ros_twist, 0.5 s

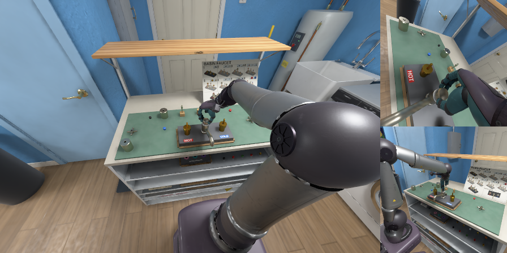R 486 0 131, -1 0 -100, 73 69 -1, 25, tips 14 27 124, 24 66 125, 6 68 125, -10 40 59, -21 40 54. Base. Head -7 46. Camera 21 143 580, 69 -9 -72, -13 -99 0

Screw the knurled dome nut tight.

twist: {linear: {x: 0.000, y: 0.000, z: -0.002}, angular: {x: 0.00, y: 0.00, z: -1.29}}
gripper: {position: 0.011}
thumb: {thumb_x: -0.002, thumb_y: -0.021, thumb_z: 0.012}
index: {index_x: 0.001, index_y: 0.008, index_z: 0.003}
middle: {middle_x: 0.001, middle_y: 0.006, middle_z: 0.003}
ring: {ring_x: 0.000, ring_y: 0.002, ring_z: -0.003}
little: {little_x: -0.001, little_y: 0.002, little_z: -0.003}
cmd_vel: {linear: {x: 0.000, y: 0.000}, angular: {z: 0.000}}
head: {pan: 0.00, tilt: 0.00}
